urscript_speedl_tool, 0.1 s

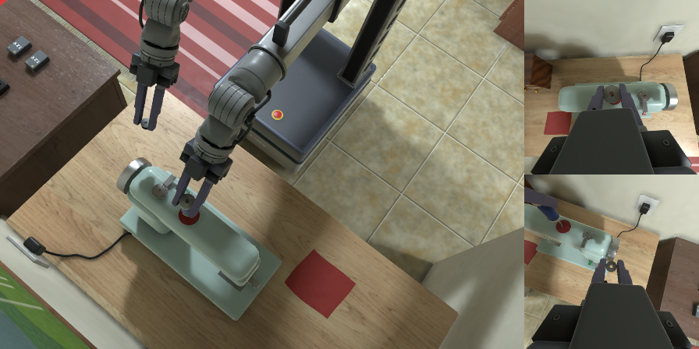R -165 857 430, -23 82 -53, -92 0 39, 20. L -74 860 257, -34 82 -47, -82 0 58, 28. Camera 1199, 8 93 35, 100 -8 0

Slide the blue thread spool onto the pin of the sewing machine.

speedl(in_tool([0.014, 0.028, 0.007, 0.00, 0.00, 0.00]), a=5) # right
rq_move(255) # right
speedl(in_tool([0.005, 0.000, 0.001, 0.00, 0.00, 0.00]), a=5) # left
rq_move(255) # left
